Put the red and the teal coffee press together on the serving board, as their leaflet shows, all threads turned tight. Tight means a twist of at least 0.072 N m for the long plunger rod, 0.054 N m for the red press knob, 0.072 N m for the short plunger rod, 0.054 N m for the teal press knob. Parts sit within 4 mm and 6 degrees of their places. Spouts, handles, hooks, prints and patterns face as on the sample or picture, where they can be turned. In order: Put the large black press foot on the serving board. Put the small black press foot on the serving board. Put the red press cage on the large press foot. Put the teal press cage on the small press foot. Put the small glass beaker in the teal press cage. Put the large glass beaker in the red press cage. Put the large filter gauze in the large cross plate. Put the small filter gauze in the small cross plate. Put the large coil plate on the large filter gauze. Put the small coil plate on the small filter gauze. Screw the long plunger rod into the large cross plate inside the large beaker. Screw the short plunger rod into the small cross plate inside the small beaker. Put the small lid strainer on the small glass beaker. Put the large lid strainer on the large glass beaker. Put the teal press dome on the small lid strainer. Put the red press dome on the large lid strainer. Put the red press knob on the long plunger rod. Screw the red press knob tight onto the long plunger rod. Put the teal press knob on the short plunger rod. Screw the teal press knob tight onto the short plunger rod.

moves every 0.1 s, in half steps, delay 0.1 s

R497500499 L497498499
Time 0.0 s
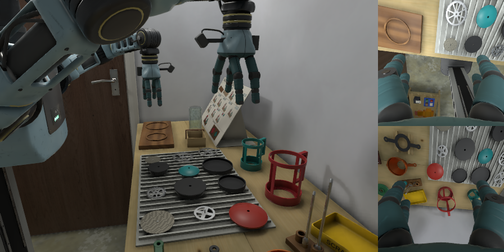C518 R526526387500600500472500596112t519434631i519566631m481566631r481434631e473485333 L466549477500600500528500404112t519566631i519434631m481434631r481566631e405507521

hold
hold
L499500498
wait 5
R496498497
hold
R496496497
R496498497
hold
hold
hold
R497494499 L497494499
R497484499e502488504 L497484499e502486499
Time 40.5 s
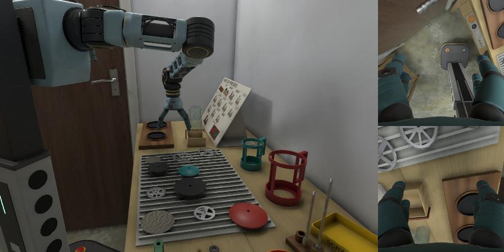C518 R487584497500600501400500508112t518434631i519566631m481566631r481433631e508495430 L372514554500600500591500458112t519566631i519434631m481434631r481566631e298472537

R594478400500532500500
R593478398498534501500
R594478400498534501500
R594476400499536498500
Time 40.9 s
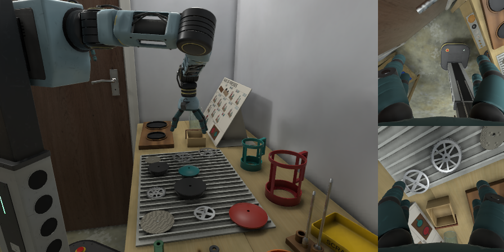C518 R503580479500600501404499527112t518434631i519566631m481566631r481433631e505493409 L372514554500600500591500458112t519566631i519434631m481434631r481566631e298472537

R592476401499536498500
R592476401499536498500
R592478401497534499500e464500446
R592478401497534499500
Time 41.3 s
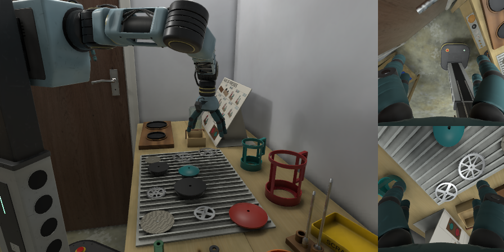C518 R520576462500600501412499547112t518434631i519566631m481566631r481433631e498491394 L372514554500600500591500458112t519566631i519434631m481434631r481566631e298472537

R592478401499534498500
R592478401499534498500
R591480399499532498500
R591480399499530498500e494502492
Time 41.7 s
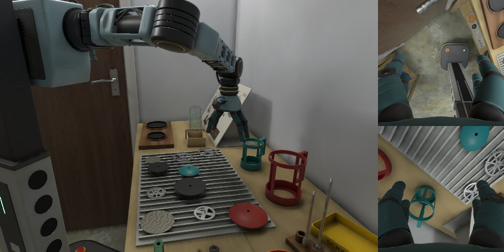C518 R536572445500600501423499564112t518434631i519566631m481566631r481433631e493491387 L372514554500600500591500458112t519566631i519434631m481434631r481566631e298472537

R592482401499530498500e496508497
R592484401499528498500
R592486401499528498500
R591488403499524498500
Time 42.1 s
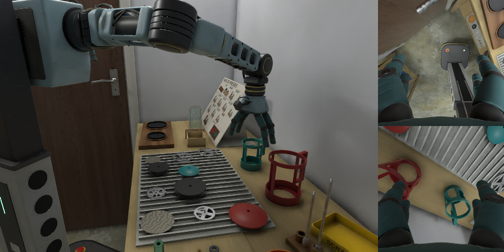C518 R552569428499600501436499577112t518434631i519566631m481566631r481433631e492492386 L372514554500600500591500458112t519566631i519434631m481434631r481566631e298472537

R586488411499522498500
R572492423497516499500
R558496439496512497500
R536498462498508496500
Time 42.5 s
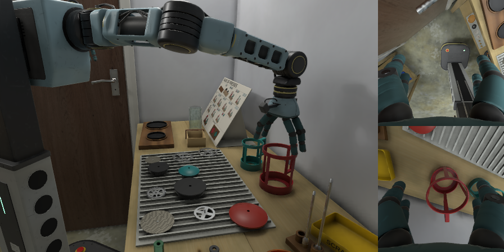C518 R568568412499600501447498585112t518434631i519566631m481566631r481433631e497492392 L372514554500600500591500458112t519566631i519434631m481434631r481566631e298472537

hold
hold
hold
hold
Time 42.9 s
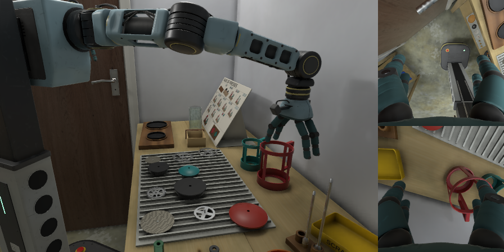C518 R572568407500600501450499587112t518434631i519566631m481566631r481433631e499492397 L372514554500600500591500458112t519566631i519434631m481434631r481566631e298472537

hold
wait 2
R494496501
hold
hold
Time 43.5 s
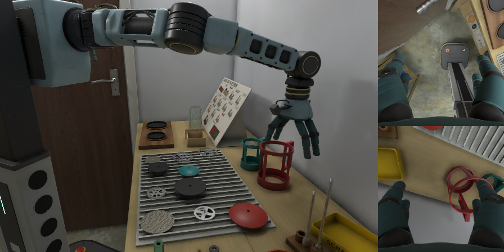C518 R572568407500600500450500587112t518434631i519566631m481566631r481433631e499492396 L372514554500600500591500458112t519566631i519434631m481434631r481566631e298472537

hold
hold
R495498525500498500500
R495498550500494500500
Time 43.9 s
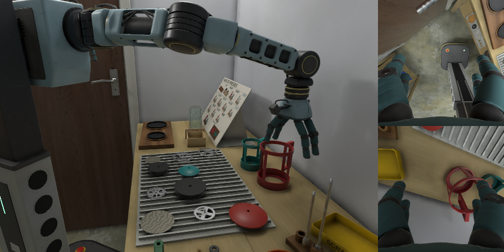C518 R572567407500600500450500587112t518434631i519566631m481566631r481433631e499492396 L372514554500600500591500458112t519566631i519434631m481434631r481566631e298472537

R491498573500492500500
R492496582500492500500
R491496580500492500500
R492496566500494500500
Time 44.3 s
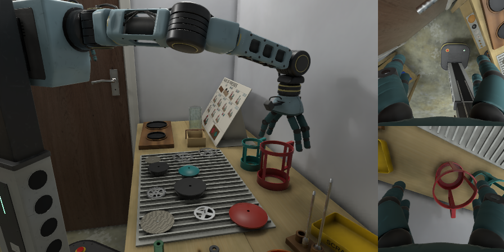C518 R571567420500600500447500585112t518434631i519566631m481566631r481433631e500492398 L372514554500600500591500458112t519566631i519434631m481434631r481566631e298472537

R494498540
R494498519
hold
hold
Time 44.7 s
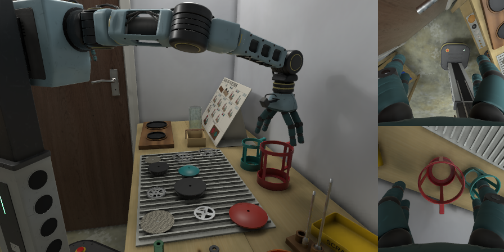C518 R571567427500600500445500583112t518434631i519566631m481566631r481433631e501491401 L372514554500600500591500458112t519566631i519434631m481434631r481566631e298472537

hold
R499516498500498500500
R502532499
R500540500
R500536500
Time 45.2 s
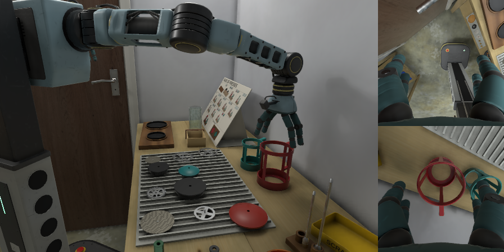C518 R571570427500600500444500583112t518434631i519566631m481566631r481433631e502492402 L372514554500600500591500458112t519566631i519434631m481434631r481566631e298472537

R497532499
R496526497
R496516497
R497508499
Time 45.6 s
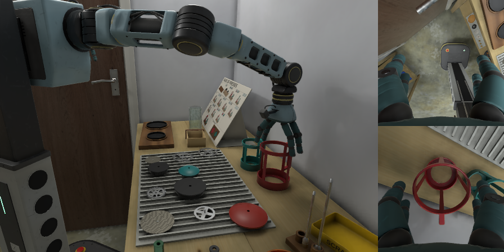C518 R571576427500600500444500583112t518434631i519566631m481566631r481433631e503493405 L372514554500600500591500458112t519566631i519434631m481434631r481566631e298472537

hold
hold
hold
Rt500505500i500495500m500495500r500505500
hold
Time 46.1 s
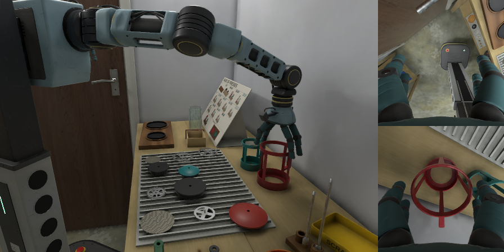C518 R571578427500600500444500583112t518434631i519566631m481566631r481434631e503493406 L372514554500600500591500458112t519566631i519434631m481434631r481566631e298472537

Rm500496500
Rt500504500i500496500m500496500r500504500
Rt500504500i500496500m500496500r500504500
Rt500504500i500496500m500496500r500504500
Rt500504500i500497500m500496500r500504500
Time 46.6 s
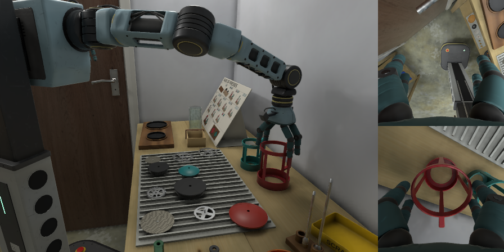C518 R571578427500600500444500583098t518443632i519558632m481558631r481442632e503493406 L372514554500600500591500458112t519566631i519434631m481434631r481566631e298472537

Rt500504500i500497500m500496500r500504500
Rt500499500i500497500m500501500r500504500
Rt500502501m500496501
R497496499t500509501i500487502m500485502r500513502
Rt500517501i500476502m500474502r500524502
Rt500518501i500472501m500471501r500528501
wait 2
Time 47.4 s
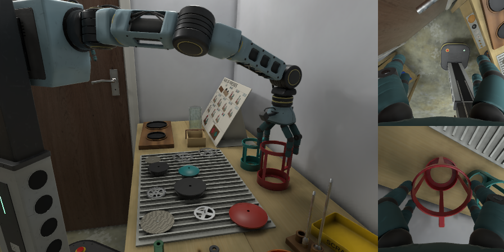C518 R571577427500600500444500583091t519447632i519554632m481555632r481446632e503493406 L372514554500600500591500458112t519566631i519434631m481434631r481566631e298472537

R497464499
R497428499502498499500
R496392500
R493374504500496500500e481494465
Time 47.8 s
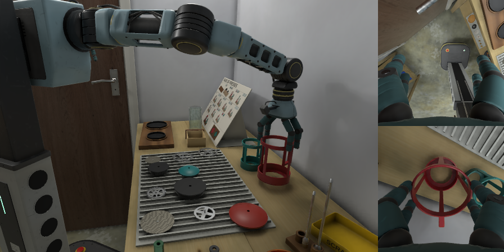C518 R571570427500600500444500583091t519447632i519554632m481555632r481446632e502492403 L372514554500600500591500458112t519566631i519434631m481434631r481566631e298472537

R481372519500492500500e482498471
R464380540500488500500e484504475
R444408564500484500500
R427440584500482500500
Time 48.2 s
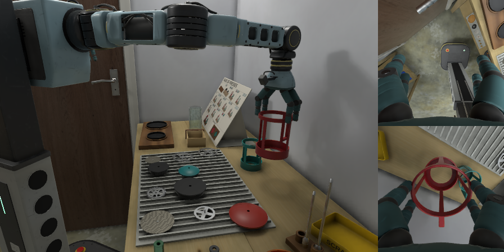C518 R568549431501600500440500580091t519447632i519554632m481555632r481446632e499491397 L372514554500600500591500458112t519566631i519434631m481434631r481566631e298472537

R414470598500480500500
R408490604498478501500
R406502607499476503500
R406508607501476502500
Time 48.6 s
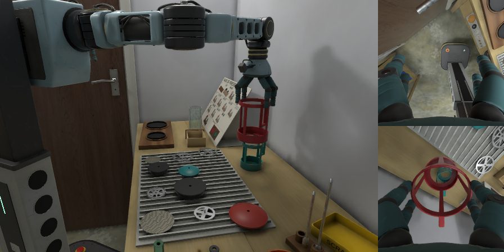C518 R554544448501600499431501572091t519447632i519554632m481555632r481446632e498491394 L372514554500600500591500458112t519566631i519434631m481434631r481566631e298472537

R406510607501476502500
R406512607501474502500
R406512607502474504500
R406512607502472504500
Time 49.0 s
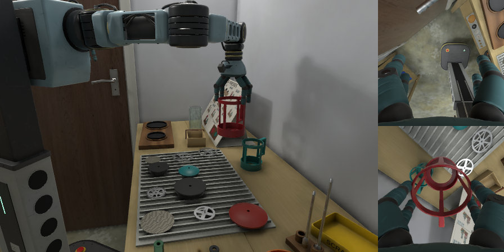C518 R538546466501600499421501561091t519447632i519554632m481555632r481446632e500490398 L372514554500600500591500458112t519566631i519434631m481434631r481566631e298472537

R406512607501472502500
R406512607501472502500
R407512607503472501500
R407512607503472501500e520490589 Le500500500
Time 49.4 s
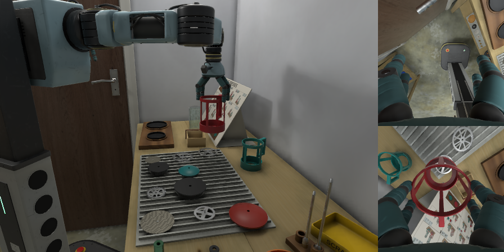C518 R523549485501600499412501547091t519447632i519554632m481555632r481446632e505490409 L372514554500600500591500458112t519566631i519434631m481434631r481566631e298472537

R407512607503472501500
R409512606500472500500
R408512604501472502500
R408512604501474502500
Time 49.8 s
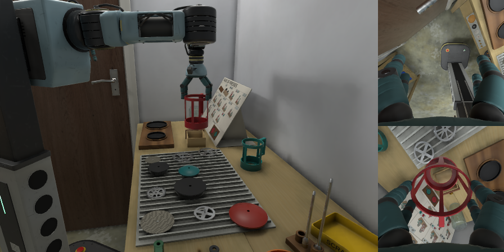C518 R507551504501600499405501532091t519447632i519554632m481555632r481446632e508488425 L372514554500600500591500458112t519566631i519434631m481434631r481566631e298472537

R408512604503474501500
R409512606503474501500
R409512606503474501500e469498619
R409512606503476501500
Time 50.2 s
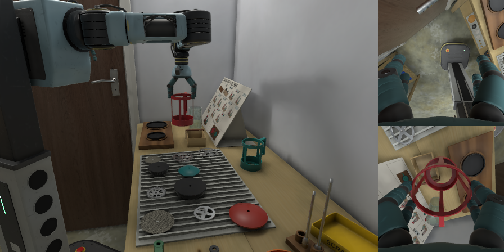C518 R492554522500600499401500517091t519447632i519554632m481555632r481446632e506488445 L372514554500600500591500458112t519566631i519434631m481434631r481566631e298472537

R409512606502476499500
R409512606502478499500
R409514606502478499500
R409514606503480501500
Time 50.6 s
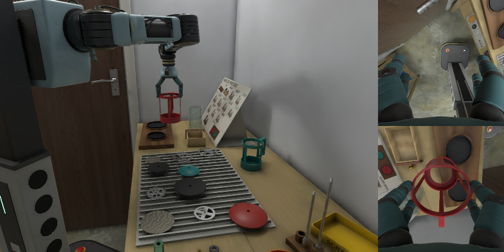C518 R477556541500600499400500503091t519447632i519554632m481555632r481446632e498489466 L372514554500600500591500458112t519566631i519434631m481434631r481566631e298472537

R412514602503482501500
R417514595503484501500
R432518577503486501500
R449522557
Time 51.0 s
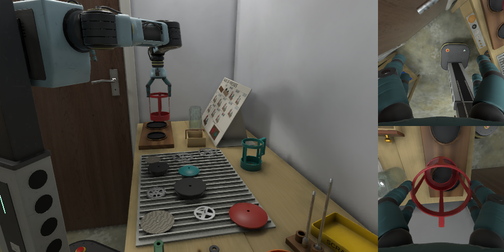C518 R462559558500600499400500492091t519447632i519554632m481555632r481446632e483492483 L372514554500600500591500458112t519566631i519434631m481434631r481566631e298472537

R471518531
hold
R498502501502498499500
R501498497
